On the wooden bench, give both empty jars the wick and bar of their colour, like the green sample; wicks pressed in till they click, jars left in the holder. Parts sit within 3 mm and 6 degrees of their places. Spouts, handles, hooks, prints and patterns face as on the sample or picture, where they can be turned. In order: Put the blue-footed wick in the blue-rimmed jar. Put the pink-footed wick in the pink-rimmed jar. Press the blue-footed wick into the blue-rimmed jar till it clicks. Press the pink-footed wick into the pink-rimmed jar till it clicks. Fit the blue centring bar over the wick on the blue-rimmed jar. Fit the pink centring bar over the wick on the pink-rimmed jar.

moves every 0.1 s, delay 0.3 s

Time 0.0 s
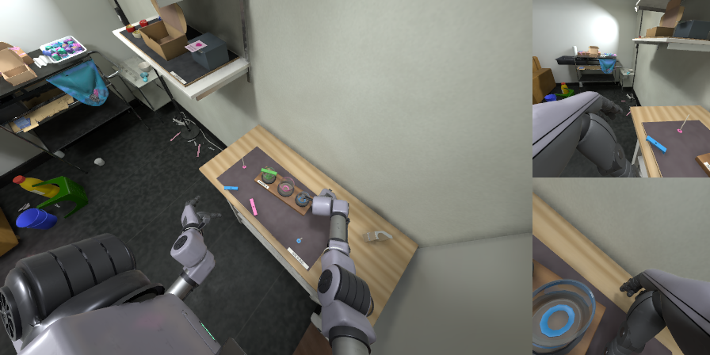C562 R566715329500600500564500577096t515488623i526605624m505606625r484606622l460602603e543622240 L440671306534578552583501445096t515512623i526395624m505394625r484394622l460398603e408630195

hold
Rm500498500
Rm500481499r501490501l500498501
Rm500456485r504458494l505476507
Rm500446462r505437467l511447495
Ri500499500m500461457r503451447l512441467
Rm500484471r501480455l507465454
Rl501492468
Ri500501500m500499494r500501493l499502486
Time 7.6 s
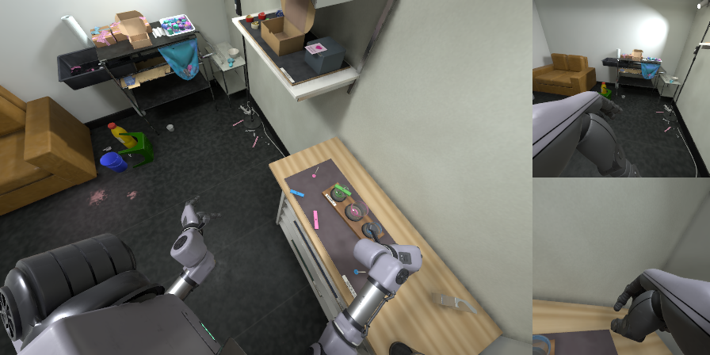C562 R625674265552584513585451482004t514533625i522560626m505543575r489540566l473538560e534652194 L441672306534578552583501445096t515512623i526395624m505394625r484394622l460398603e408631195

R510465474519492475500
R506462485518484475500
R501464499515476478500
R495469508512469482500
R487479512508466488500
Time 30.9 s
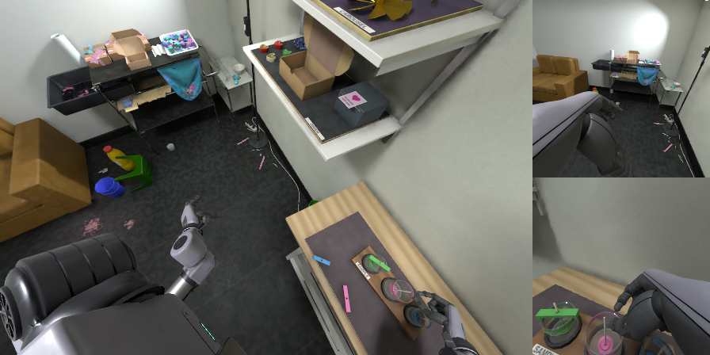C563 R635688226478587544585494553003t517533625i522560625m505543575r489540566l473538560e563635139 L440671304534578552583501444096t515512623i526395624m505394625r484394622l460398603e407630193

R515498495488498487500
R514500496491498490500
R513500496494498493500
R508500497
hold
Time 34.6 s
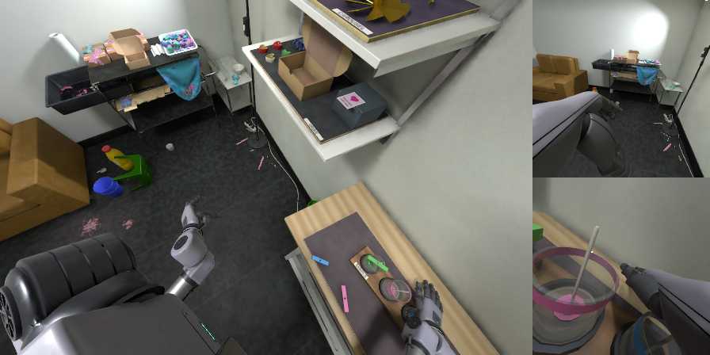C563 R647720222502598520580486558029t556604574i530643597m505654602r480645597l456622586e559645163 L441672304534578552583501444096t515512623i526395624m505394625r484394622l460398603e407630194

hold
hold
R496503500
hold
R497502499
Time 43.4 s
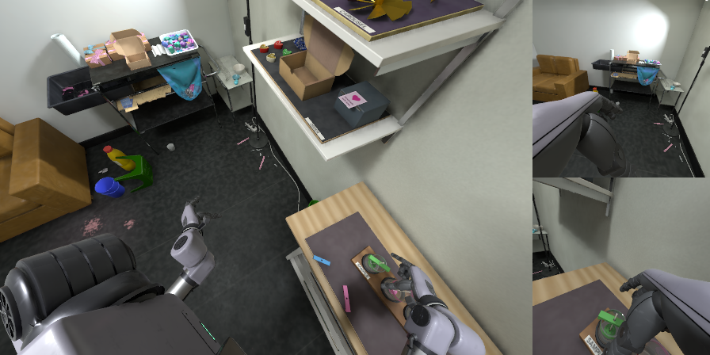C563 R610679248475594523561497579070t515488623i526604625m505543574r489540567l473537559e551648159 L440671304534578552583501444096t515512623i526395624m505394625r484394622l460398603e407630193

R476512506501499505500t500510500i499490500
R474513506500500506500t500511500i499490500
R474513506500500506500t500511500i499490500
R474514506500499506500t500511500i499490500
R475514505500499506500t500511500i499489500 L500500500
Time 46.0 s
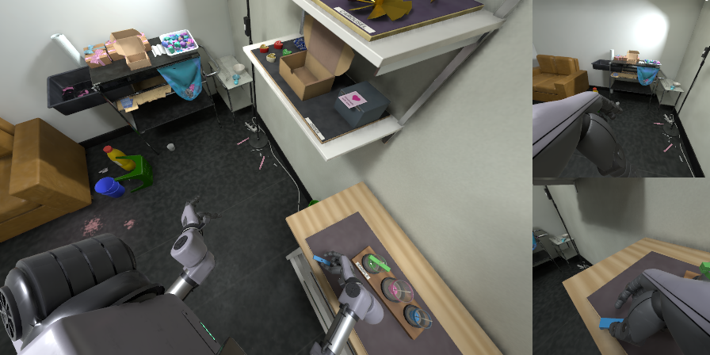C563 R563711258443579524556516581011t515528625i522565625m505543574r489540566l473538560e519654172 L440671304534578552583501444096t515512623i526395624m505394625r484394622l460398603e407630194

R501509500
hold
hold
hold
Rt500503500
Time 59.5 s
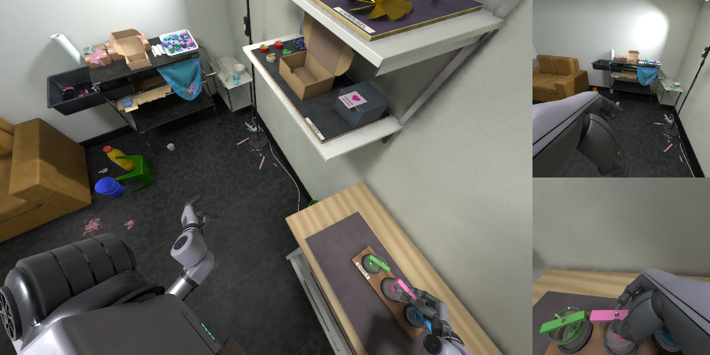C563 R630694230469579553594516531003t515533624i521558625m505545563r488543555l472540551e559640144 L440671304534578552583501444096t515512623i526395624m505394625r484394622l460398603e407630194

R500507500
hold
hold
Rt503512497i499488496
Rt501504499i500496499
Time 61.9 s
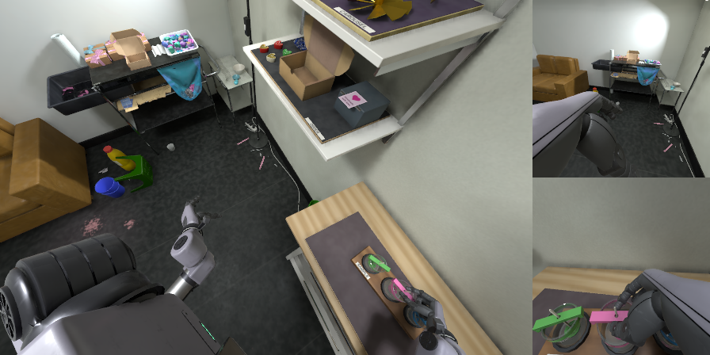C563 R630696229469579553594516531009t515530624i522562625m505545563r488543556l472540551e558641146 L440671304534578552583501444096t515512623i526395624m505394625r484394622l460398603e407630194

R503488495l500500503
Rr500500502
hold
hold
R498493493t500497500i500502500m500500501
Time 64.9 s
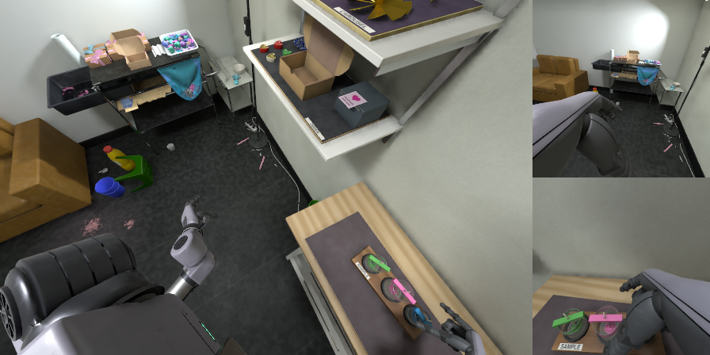C563 R629674216469579553594516531071t515487623i526605625m505543574r489540566l473538559e570614119 L440671304534578552583501444096t515512623i526395624m505394625r484394622l460398603e407630194

done
